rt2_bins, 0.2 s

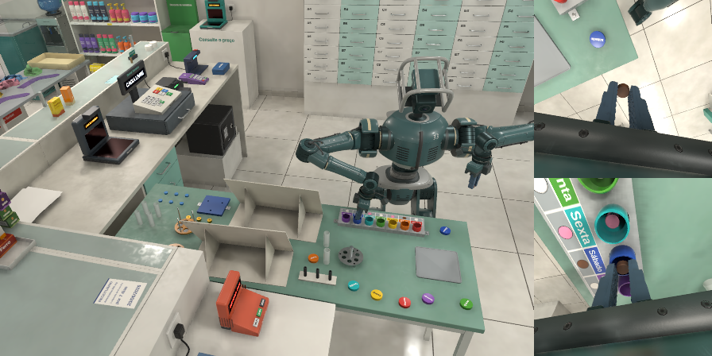R 289 -258 56, -4 -19 -98, 99 -15 -1, 16. L 293 199 241, 0 0 -100, -67 74 0, 16. Base. Camera 1723 -477 1335, -80 -10 -60, -9 99 -6

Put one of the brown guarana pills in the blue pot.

0 128 128 128 128 128 128 175 128 128 128 128 128 128 223 128 128 128
